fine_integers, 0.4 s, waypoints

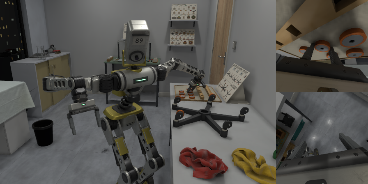R 317 -470 183, 38 0 -93, 0 -100 0, 110. L -80 744 25, -50 0 -86, 0 -100 0, 49. Base. Camera 1140 -818 634, -75 58 -31, 61 79 0
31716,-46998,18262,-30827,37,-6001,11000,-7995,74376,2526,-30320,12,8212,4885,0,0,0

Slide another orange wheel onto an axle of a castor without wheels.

31730,-46950,18280,-30810,-60,-6047,11000,-7924,74344,3225,-30323,17,8194,3883,-3,-1,-3
